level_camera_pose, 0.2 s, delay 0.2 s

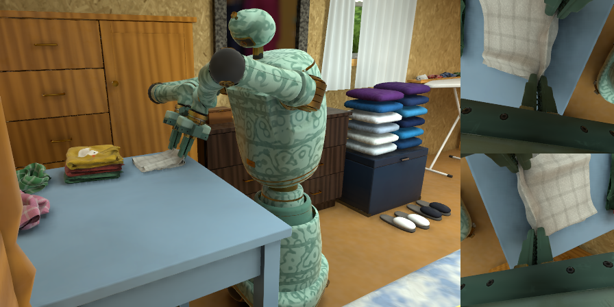R -215 346 1204, -30 91 -29, -79 -41 -45, 3. L -166 347 1116, -39 91 -13, 79 41 45, 4. Base. Camera 1204, 0 30 95, 100 1 0
R446586551470591471421459455003 L458587529461591487579541545004 B500500500

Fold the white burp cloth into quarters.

R449590553472592473420462454001 L462590531464593488581537546000
